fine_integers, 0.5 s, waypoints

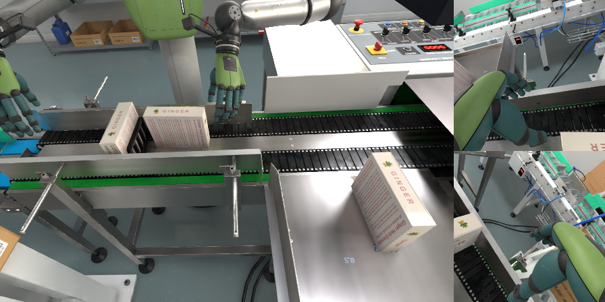R 537 -297 252, 0 0 -100, 92 39 0, 96, tips 15 -12 123, 21 106 124, 4 106 125, -13 107 122, -28 104 102. L 509 148 204, 8 -34 -94, -98 -21 -1, 74, tips 15 -2 124, 21 -91 125, 4 -91 125, -13 -92 122, -27 -91 109. Camera 1018 170 598, -66 0 -75, 7 100 -6
53669,-29669,25167,17342,26195,-7,9600,1495,-1203,12307,2111,10564,12424,395,10632,12533,-1254,10668,12163,-2815,10435,10223,50917,14765,20361,22522,-18196,4107,7431,1510,-186,12444,2103,-9134,12546,386,-9101,12516,-1258,-9186,12166,-2710,-9072,10860

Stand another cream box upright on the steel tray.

53676,-29680,25159,17344,26195,-1,9600,1492,-1200,12307,2112,10562,12425,393,10631,12533,-1256,10666,12164,-2816,10434,10224,44017,2803,20447,18266,-21975,3270,7433,1517,-130,12443,2099,-9149,12545,392,-9099,12510,-1250,-9148,12158,-2780,-9316,10754
